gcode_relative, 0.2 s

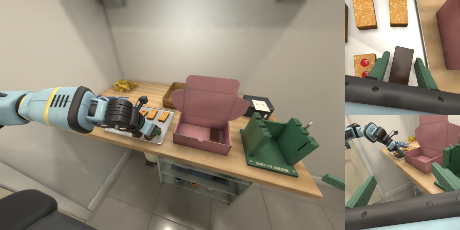R 362 -242 144, 41 91 -7, 91 -41 1, 110. L 543 209 23, 54 -19 -82, -32 -95 1, 50. Base. Head 17 39. Camera 226 25 402, 74 22 -63, 29 -96 0

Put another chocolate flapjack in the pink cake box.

T2 G91 G1 X0.6 Y-0.2 Z-0.7
